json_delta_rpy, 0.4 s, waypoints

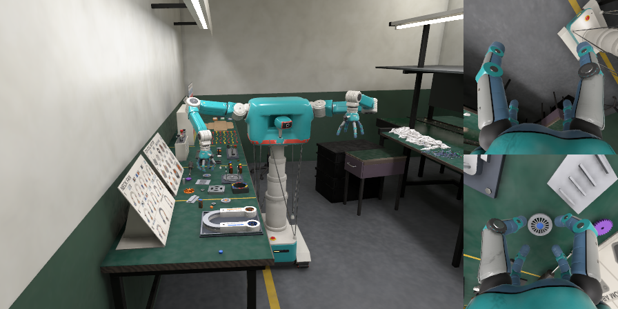R 322 -503 851, 0 0 -100, -27 -96 0, 61, tips 0 -37 123, 37 0 123, 0 37 123, -37 0 123. L 394 360 1071, 0 0 -100, 0 -100 0, 126, tips 0 73 123, 73 0 123, 0 -73 123, -73 0 123. Base. Camera 2179 -397 1516, -95 3 -30, 4 100 -2

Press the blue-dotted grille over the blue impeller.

{"right": {"position": {"x": -0.8, "y": -0.2, "z": -5.2}, "thumb": {"thumb_x": 0.0, "thumb_y": 0.5, "thumb_z": 0.3}, "index": {"index_x": 0.6, "index_y": 0.0, "index_z": -0.1}, "middle": {"middle_x": 0.0, "middle_y": 0.2, "middle_z": -0.1}, "ring": {"ring_x": 0.4, "ring_y": 0.0, "ring_z": -0.1}}, "left": {"position": {"x": -0.1, "y": 0.0, "z": 0.0}, "thumb": {"thumb_x": 0.0, "thumb_y": 0.1, "thumb_z": 0.0}}}
